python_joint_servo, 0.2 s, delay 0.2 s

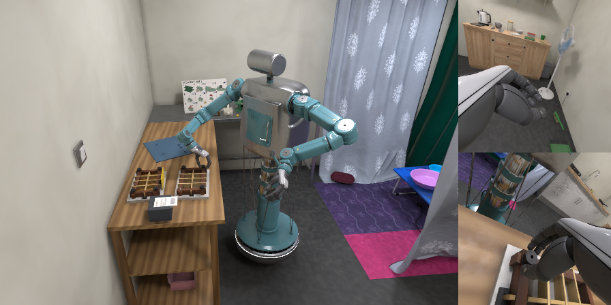R joints 45 37 -52 83 90 -87 -90, 406 -187 65, 0 1 -100, -52 85 1, 30, tips 15 24 124, 24 69 126, 7 69 126. L joints 80 81 -106 122 0 -62 172, 506 423 221, 78 -25 -57, -31 -95 0, 13, tips 15 -33 124, 21 -61 125, 4 -61 125. Torso joints 370. Base. Camera 1347 1162 1020, -57 -67 -47, -76 65 -1
right.servo_j([0.787, 0.639, -0.901, 1.442, 1.566, -1.525, -1.570])
right.gripper.move(0.030)
right.move_thumb(0.015, 0.024, 0.124)
right.move_index(0.024, 0.069, 0.126)
right.move_middle(0.007, 0.069, 0.126)
left.servo_j([1.394, 1.419, -1.845, 2.132, 0.002, -1.087, 2.997])
left.gripper.move(0.013)
left.move_thumb(0.015, -0.033, 0.124)
left.move_index(0.021, -0.061, 0.125)
left.move_middle(0.004, -0.061, 0.125)
torso.move(0.370)
base.move(0.000, 0.000, 0.000)

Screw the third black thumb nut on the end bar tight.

right.servo_j([0.841, 0.589, -0.942, 1.371, 1.565, -1.628, -1.719])
left.servo_j([1.394, 1.419, -1.845, 2.131, 0.001, -1.084, 2.998])
left.move_middle(0.004, -0.060, 0.125)
